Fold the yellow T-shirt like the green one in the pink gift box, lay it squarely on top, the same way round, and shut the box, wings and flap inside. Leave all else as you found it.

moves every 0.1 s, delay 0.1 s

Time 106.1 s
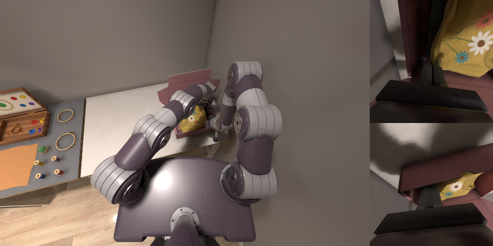C562 R536706362481586548403492476008e547587338 L528706394495598521403500476021e498616332 E500562

R505495501 L505496500501500499500
R505492500 L506493500
R505489500 L505490500501500498500
R504488499 L504487500
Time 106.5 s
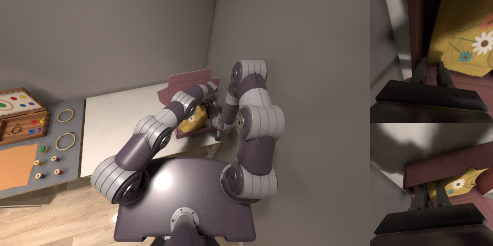C562 R539703363481586548403492476026e549584337 L531704395496597522403502476030e498615332 E500562

R503486498 L502485499500500497500
R503485498 L501485498
R503485497500500499500 L501484498501500498500
R502485496 L501485498501500498500
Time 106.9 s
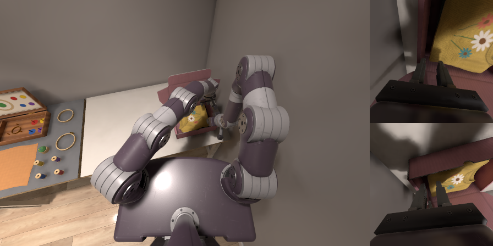C562 R541697362482586548403492476026e551578335 L532698395499597523403505476030e498609331 E500562

R502485496 L500484498
R502485496 L499485497500500499500
R501486495 L500485497500500499500
R501487496501500499500 L499486497500500498500
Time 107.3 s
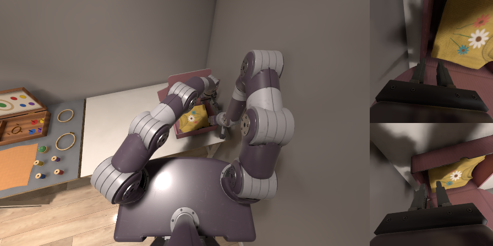C562 R542691361482586547403492476026e552572331 L533692394501597524403507476030e498602331 E500562

R501488496 L499488498
R500489496 L499489498
R500491497 L499491498
R500493498 L499493498500500499500
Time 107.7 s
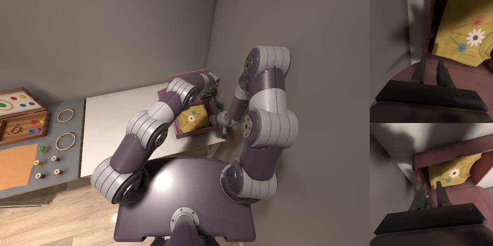C562 R542687359482586548403493476026e552568329 L533688394503597524403508476030e497598330 E500562

hold
hold
L499499499
hold
R499499499500500500540 L499498499
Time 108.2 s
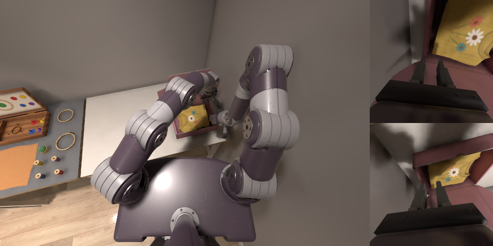C562 R542686359482586548403493476026e552567328 L533687393503597523403509476030e497597330 E500562

R499498499500499499540 L495496496500503500500
R499497499501499498540 L491493493500506501500
R499496500502499497536 L488491491500508501500
R499495500502498497500 L486491491500509501500
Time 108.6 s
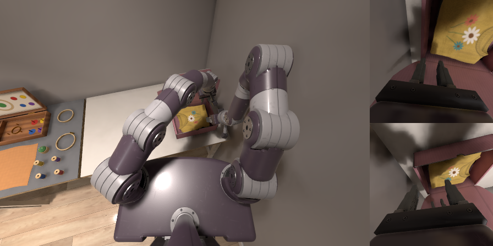C562 R542685359484586549403496475091e551567328 L530685391504597523402508483030e495592329 E500562

R499495501501498497500 L485490490500509501500
R499495501501498496500 L485489489499510501500
R499493502502498496500 L483488489499511501500
R499492502502498496500 L482487489499511502500
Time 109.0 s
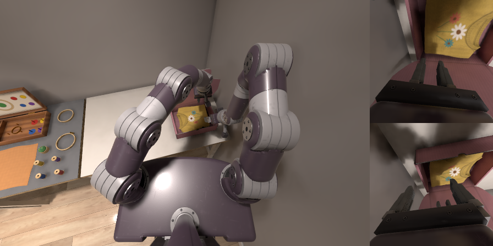C562 R542683360487586550404501472090e549565326 L524681387507597522400507498030e491583328 E500562

R499491503503497496500 L480486487499512502500
R498491504503497497500 L479485487499512502500
R498489506503496497500 L476484487499513502500
R499487507503496496500 L475483487500513502500
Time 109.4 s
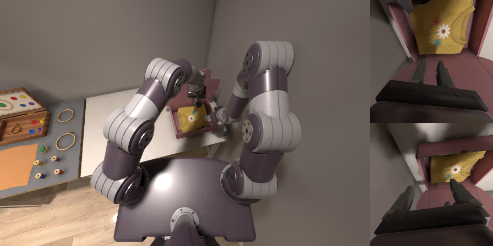C562 R542680363488584553406507468090e548562324 L515675382508598520401505516030e485574325 E500562

R499486508503495496500 L472482486500514502500
R498485509503495497500 L471481486500515503500
R498483512504494497500 L470480487500515503500
R498483514504494496500 L470480489500515502500
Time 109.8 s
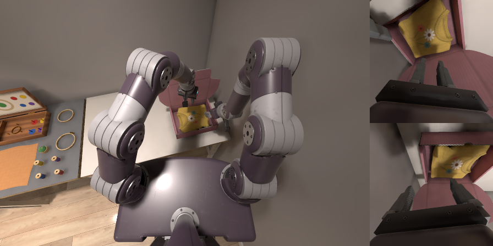C562 R542673367489582556409514461090e548558321 L503668377509598518407502537030e477564320 E500562

R498483515504493496500 L469481490500516501500
R498483516505493496500 L468482491501517501500
R498483517505493496500 L468482494502517501500
R498484518504493495500 L470482496502517500500
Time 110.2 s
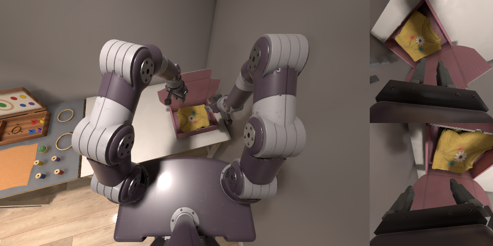C562 R541667374488579560414522453090e548555318 L490660373513598518419500559030e468556316 E500562

R498484520505493495500 L471484498501517499500
R498486520505493495500 L472486500501517499500
R499488520505494495500 L474489503502516499500
R499490520504494495500 L476490505502516499500
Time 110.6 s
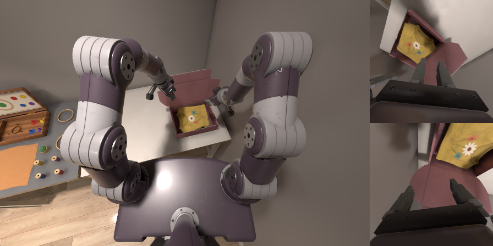C562 R541661383487576563422532446090e548554318 L479654374520597516436500577030e460553313 E500562

R499492519504494495500 L478492507501515499500
R499494518504494495500 L481494509501514498500
R499496518504495495500 L484497510501513498500
R500497517504496496500 L486499511501512499500
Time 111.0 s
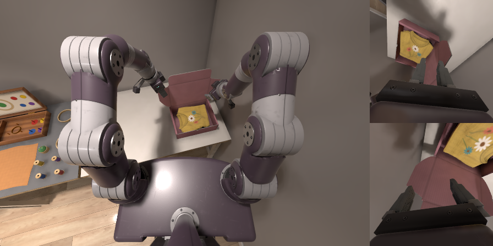C562 R540658391488574566429540442090e547555319 L471652378526596512454501589030e454555316 E500562

R500499515503496496500 L489501511501510499500
R500500514503496496500 L491501512501509499500
R500501512503497496500 L492501512501509500500
R500501511503497497500 L492502511501508500500
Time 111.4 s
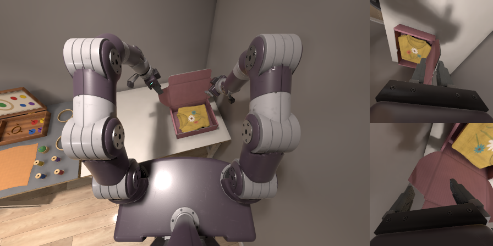C562 R540659398488572569435547440090e547558322 L466653383528595509468501595030e452559321 E500562

R500501511502497497500 L494502510501507499500
R501501509502498498500 L495501509500506499500
R500500505501499499500 L497501505500504500500
hold
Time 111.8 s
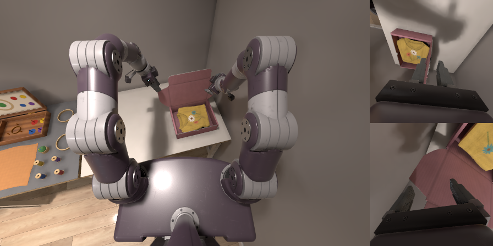C562 R541660402488571570439550439090e547560324 L464654387530595507476501597030e450562325 E500562

hold
hold
hold
R500500501 L500501499500500500492
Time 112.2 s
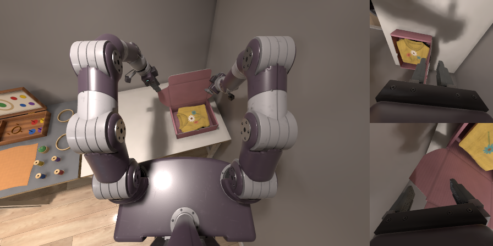C562 R540659402488571570439550439090e547560324 L464654387530595507476501597030e450562325 E500562

R500501504501499499500 L501503499
R500502505 L502505498500499500493
R500502505 L502508498
R500504505500499499500 L503511498
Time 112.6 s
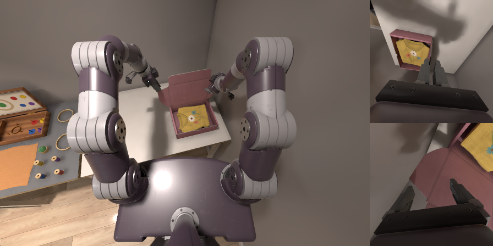C562 R540661404488570570440551439090e547562326 L465656386530595507475501597014e450563325 E500562

R500506505 L504513498
R500507505 L505515499
R500507505 L505516499
R500507503500499499500 L505515500501499500500
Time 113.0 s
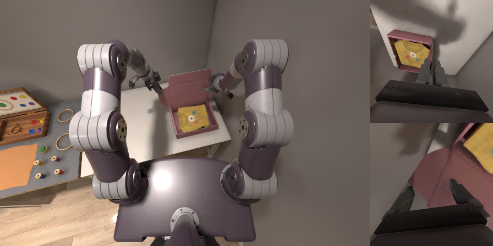C562 R540664407488571570441551438090e547565328 L467663386530595507476501597014e451567328 E500562

R500505502 L504513500
R500503499500502501500 L503508498500496500500
R500501497500504504500 L501502496500492500500
R499499496499506506500 L501498496500489500500
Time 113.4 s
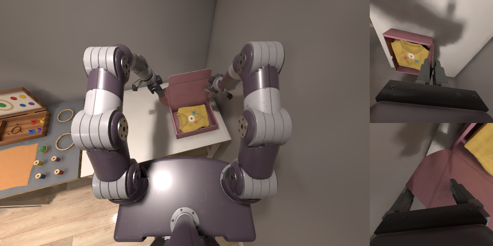C562 R540666407488571570439550439090e547566329 L468667386529595509469500595014e452568328 E500562

R499498496499507507500 L501498495500486500500
R498497496499509508500 L502499495500484500500
R498497496498509509500 L502499495500483500500
R498497495498509510500 L502499494500482500500
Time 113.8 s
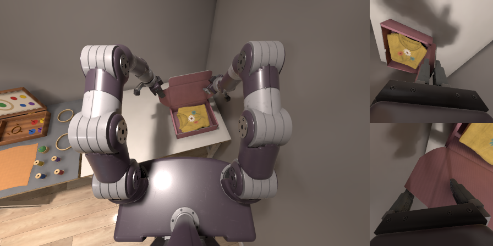C562 R540665406488571570426541446091e547565329 L469667385527595515449500586015e453565325 E500562

R498498495498509510500 L503499494500481500500
R498498494498509509500 L503499494500481500500
R498499494498509509500 L504499494500483500500
R497499495498509509500 L504499495500484500500
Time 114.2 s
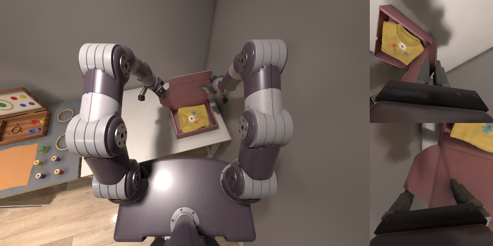C562 R539664404488571570416529455092e547564328 L470667383521595522428500569016e456562323 E500562

R497499495498508510500 L505499495500484500500
R497499495499508510500 L505499496501484500500
R497500495499508509500 L505499497501486500500
R497500496498507508500 L505499498500488500500
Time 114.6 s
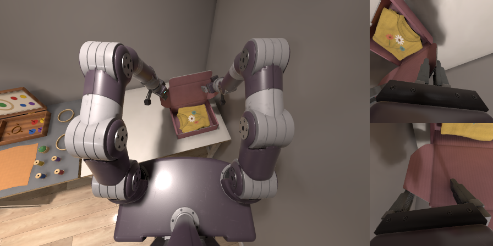C562 R538662403486570570408518464092e546562327 L471667381516595527414500551016e458560321 E500562

R498501498498506506500 L504499498500490499500
R498502499499504504500 L503499499
L502499499500498500500
hold
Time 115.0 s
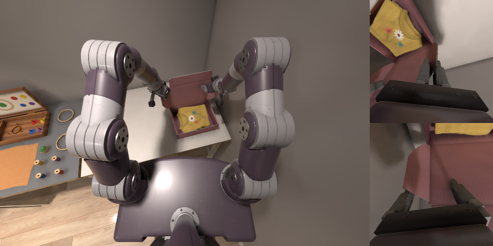C562 R538662402487571569406513469091e546562327 L472666381514595528409501542016e459559321 E500562

hold
R498500498499502503500 L501500499500496500496
R496498496499504505500 L501500499500492500500
R496497495499505507500 L502499499500489500500
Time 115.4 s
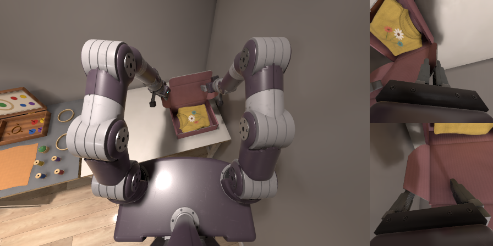C562 R538662401486571569405510471091e546561326 L473667380512595529407501537014e460559320 E500562

R496497495499506507500 L503498498500488500500
R496497495499506507500 L505498497500487500500
R496497495499506507500 L505499497500486500500
R496497495498506507500 L506499497500485500500
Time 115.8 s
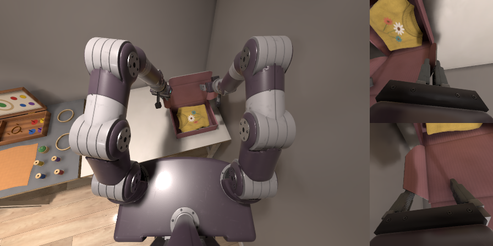C562 R536661400485571569402500479091e546560325 L474667380506595530402500519013e463558320 E500562

R495498494498506507500 L506499498500485500500
R495498494499506507500 L506499498500484500500
R494499494499505506500 L507499498500483500500
R493499494498505506500 L507499499500483500500
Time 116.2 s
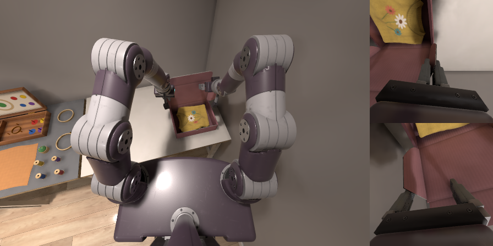C562 R534660398484571569401491487091e545559324 L476667379499595531400500495012e466559319 E500562

R493500494498505505500 L507499499500483500500
R492501495499504505500 L507499500500483500500
R491501496499504504500 L506499500500483500500
R491502496499504504500 L507499500500485500500
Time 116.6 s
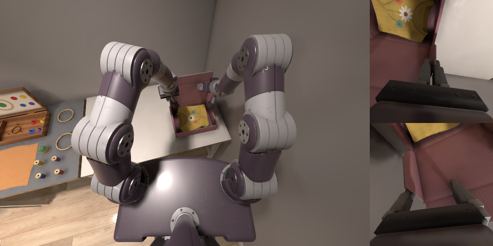C562 R531660396484571569401484493090e543558323 L479667379491595530405500470012e470561319 E500562

R492502496499504504500 L507499501500486500500
R492501496500503504500 L507499502500488500500
R492500496500503503500 L506499501500489500500
R493500496499502502500 L506499501500489500500
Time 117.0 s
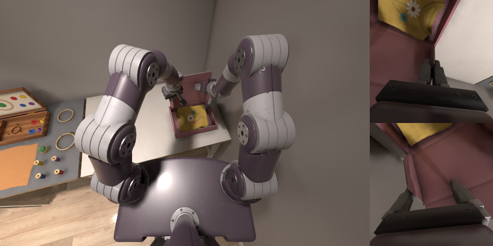C562 R528660394484571569402480498090e541558322 L481667380486595527412500453012e473562319 E500562

R493500497499501502500 L506499502500490500500
R493500498 L505499502500491500500
R493500498500501501500 L504499503500492500500
R494500498 L504499502500493500500
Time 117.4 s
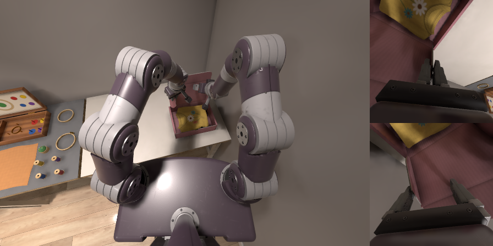C562 R526660394484571569402478500091e539558322 L483667381482595525419500441012e475564320 E500562

R495499498 L504499502500494500500
R496499498 L503499501500496500500
hold
hold
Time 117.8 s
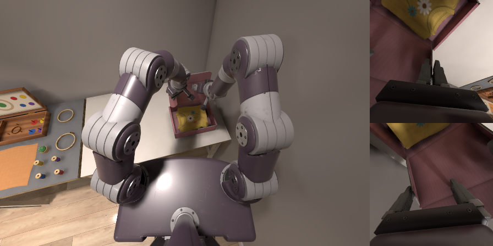C562 R525660394484571569402478500091e538558322 L484667381480595523424500436012e476565321 E500562

hold
hold
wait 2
L500499499501501500538
R500499499 L500499499501505500500
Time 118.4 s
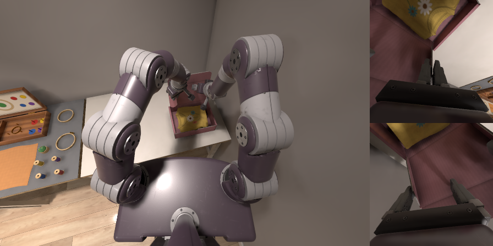C562 R525660394484571569402478500091e538558322 L485667381480595524423500436029e476565321 E500562

R502499499 L500499498500509500500
R503499499500499499500 L500499498500512500500
R504499499 L500499498500513500500
R505499500501499498500 L500499497500515500500
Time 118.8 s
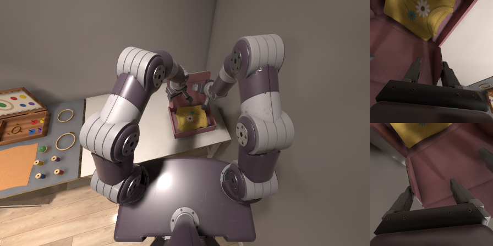C562 R526660394484571569402479499091e539558322 L485667381485595527414500449050e475564320 E500562

R505498500501499498500 L500499497500516500500
R505498499 L500498498500515500500
R505498499500499499500 L500498498500514500500
R504499499 L500499498500512500500
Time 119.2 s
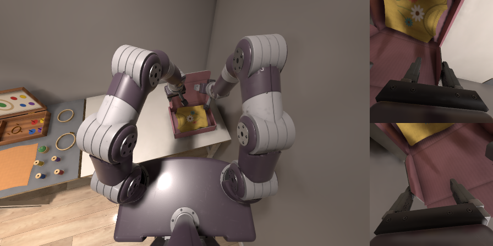C562 R529660394485571569402481498090e541558322 L485666380491595529405500469051e473562319 E500562

R503499499501499499500 L500499498500510500500
R502499499501500499500 L500499499501506500500
hold
L500500498500500500500
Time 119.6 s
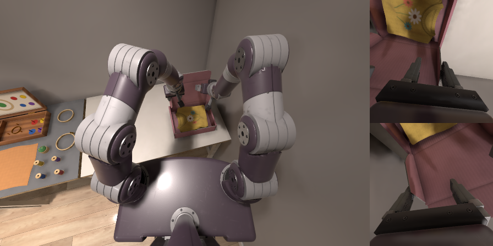C562 R530660394485571569402482497090e541558322 L485667380494595531402501479051e472561318 E500562

hold
hold
L500499499500500500532
hold
hold
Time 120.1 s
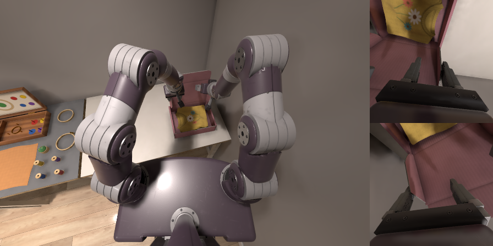C562 R530660394485571569402482497090e541558322 L485667380494595530402500479079e472561318 E500562

hold
R499499499
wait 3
L497499498500501500500
L494498497499502500500
L492498496499503500500
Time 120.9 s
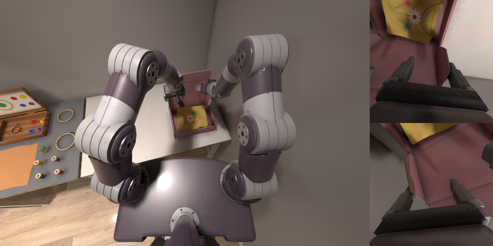C562 R529660394485571569402482497090e541558322 L484667380494595530402500480083e472561318 E500562

L491497496500503500500
L491496496500504500500
L491494496499506500500
L490491496499509500500
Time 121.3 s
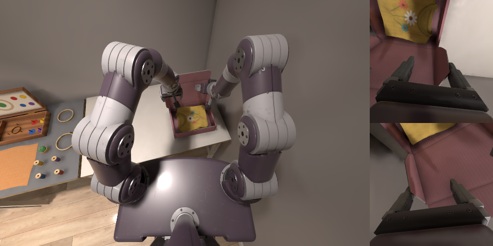C562 R529660394485571569402482497090e541558322 L481665379496595529401500485083e469559317 E500562

L490488496500511500500
L490487496500513500500
L491486497500515500500
L491485497500517500500
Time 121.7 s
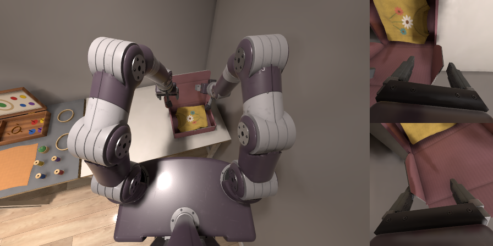C562 R529660394485571569402482497090e541558322 L477661377501596529400501503083e464554315 E500562

L492486497501519500500
L492489498501519500500
L492490499502519501500
L492492500502519500500
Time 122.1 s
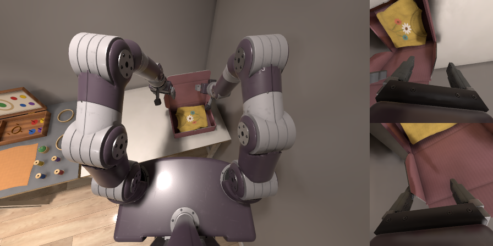C562 R530660394485571569402482497090e541558322 L474656377510595529404501529083e460551312 E500562

L493494501502519500500
L493496502502520499500
L494497502502520499500
L494498504503519499500
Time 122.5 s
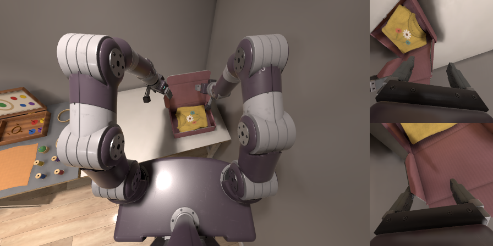C562 R530660394485571569402482497090e541558322 L471654377519594527417501555083e456552312 E500562

L494498505503518499500
L494500504502518498500
L494500505501518498500
L494501506501518498500
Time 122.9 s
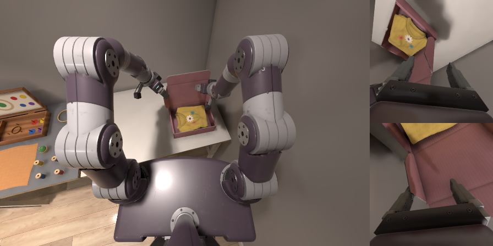C562 R530660394485571569402482497090e541558322 L469653380529593524434501576083e452555315 E500562

L495501506502518498500
L495502505502517498500
L495501506501516498500
L496501506501515498500
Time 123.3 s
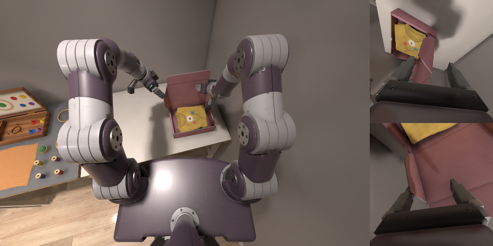C562 R530660394485571569402483497090e541558322 L467654383537591517456501590083e449559320 E500562

L496502505501514498500
L496502505501514499500
L496501505501512499500
L498500503501507499500
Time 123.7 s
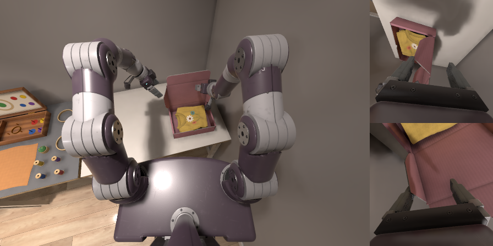C562 R530660394486571569402483497090e541558322 L465655385542590509477501597083e447564325 E500562

hold
hold
hold
hold
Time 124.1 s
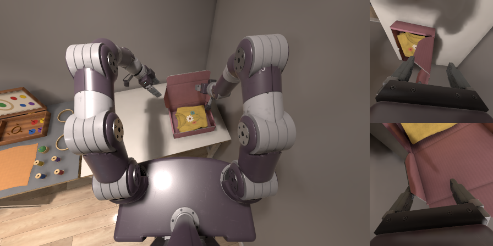C562 R530660394485571569402482497090e541558322 L464655386543590508480500598083e446564325 E500562

L499504499500500500492
L498510499
L498513499500500499492
L499513498501500499492
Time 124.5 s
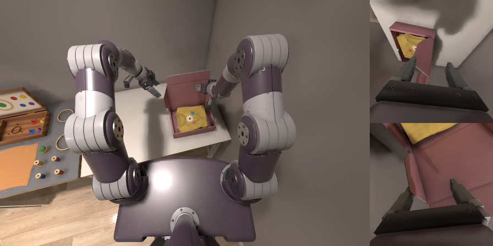C562 R530660394485571569402482497090e541558322 L464659386543590508480501598071e446566327 E500562

R499499499 L501512498501500499491
R498499498 L503510500500500499500
R498500497500499499500 L505509501500500499500
R497500497 L507508501501500499500
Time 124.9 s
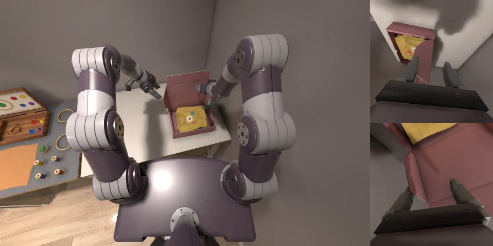C562 R529660394486571569401483497090e541558322 L465664386545589508481501598062e446569328 E500562

R496500497500500499500 L510506501501500499500
R496500497500500499500 L512504501500500498500
R497500497 L513502502
R497500497501499499500 L514501502
